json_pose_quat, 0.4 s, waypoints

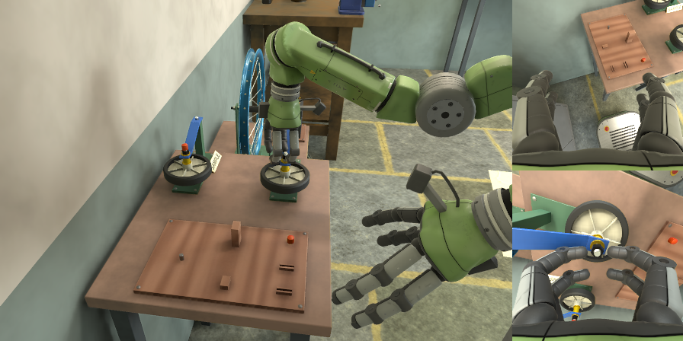R 499 -256 861, 6 3 -100, -32 95 0, 25, tips 19 -20 131, 18 21 130, -18 21 130, -18 -20 130. L 341 133 957, 69 -17 -70, -28 -96 -5, 126, tips 18 74 147, 18 -74 147, -18 -74 147, -18 74 147. Base. Camera 420 490 1333, 14 -82 -56, -99 -17 -1
{"right": {"position": [0.499, -0.256, 0.861], "rotation": [0.033, -0.162, 0.986, 0.008], "gripper": 0.025, "thumb": [0.019, -0.020, 0.131], "index": [0.018, 0.021, 0.130], "middle": [-0.018, 0.021, 0.130], "ring": [-0.018, -0.020, 0.130]}, "left": {"position": [0.341, 0.133, 0.957], "rotation": [0.034, 0.912, -0.142, 0.384], "gripper": 0.126, "thumb": [0.018, 0.074, 0.147], "index": [0.018, -0.074, 0.147], "middle": [-0.018, -0.074, 0.147], "ring": [-0.018, 0.074, 0.147]}, "base": [0.000, 0.000, 0.000]}

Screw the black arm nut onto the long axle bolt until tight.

{"right": {"position": [0.486, -0.245, 0.853], "rotation": [0.028, -0.592, 0.805, 0.027], "thumb": [0.019, -0.020, 0.130], "index": [0.018, 0.020, 0.130]}, "left": {"rotation": [0.033, 0.911, -0.142, 0.385]}}
